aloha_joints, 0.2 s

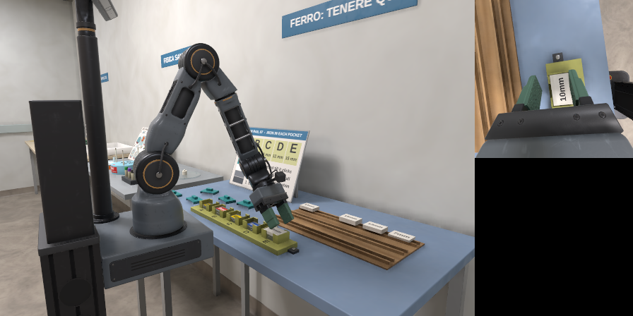R joints 9 18 139 -78 39 -36, 363 -167 67, 7 -63 -77, -99 -11 0, 49. Torso joints 524. Base. Camera -182 -823 395, 52 84 -17, 85 -53 -2
[0.165, 0.317, 2.434, -1.361, 0.677, -0.620, 0.52, 0.524, 0.000, 0.000, 0.000]

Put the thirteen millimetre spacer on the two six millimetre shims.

[0.190, 0.384, 2.283, -1.282, 0.688, -0.752, 0.57, 0.523, 0.000, 0.000, 0.000]
